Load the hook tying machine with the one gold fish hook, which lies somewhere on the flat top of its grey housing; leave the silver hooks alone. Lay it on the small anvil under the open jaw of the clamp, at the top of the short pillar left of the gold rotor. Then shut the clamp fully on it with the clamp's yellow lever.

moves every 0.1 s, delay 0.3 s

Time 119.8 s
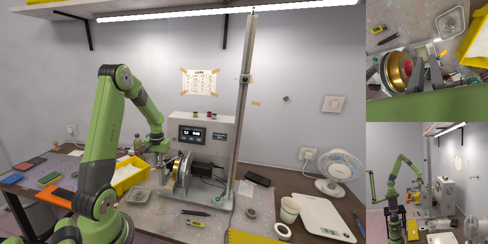C521 R472613410500600500404500529027

R500491501499500500540
R500497500500500500527
hold
hold
hold
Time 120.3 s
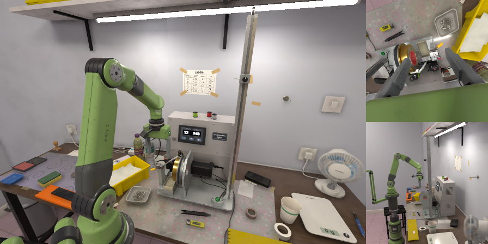C521 R472601411500600500404500529098

hold
hold
hold
hold
hold
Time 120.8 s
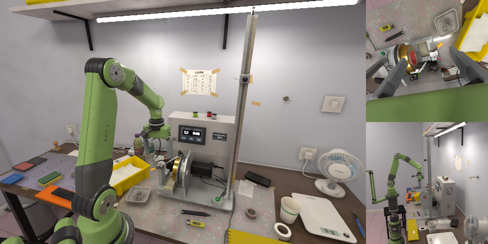C521 R472601411500600500404500529104

hold
hold
hold
hold
hold
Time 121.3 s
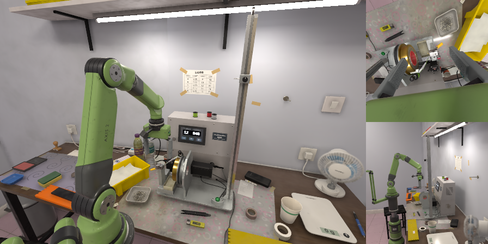C521 R472601411500600500404500529104

done
